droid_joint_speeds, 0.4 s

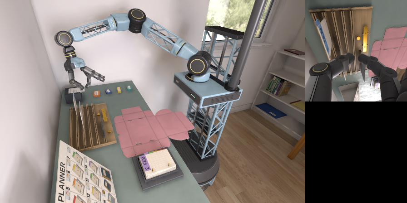R joints 46 63 68 74 -43 86 -157, 790 -129 225, -19 19 -96, -97 7 21, 7, tips 0 -16 176, 30 123 159, 0 14 179, -30 122 159. Torso joints 504. Base. Camera 728 865 717, -31 -78 -55, -94 35 3

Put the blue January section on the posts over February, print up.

[-0.16, 0.16, -0.07, -0.44, -0.30, 0.02, -0.43, 0.95, 0.000, 0.000, 0.000, 0.000, 0.000, 0.000, 0.000, 0.000, 0.000, 0.000, 0.000, 0.000, -0.001, 0.000, 0.000, 0.000]
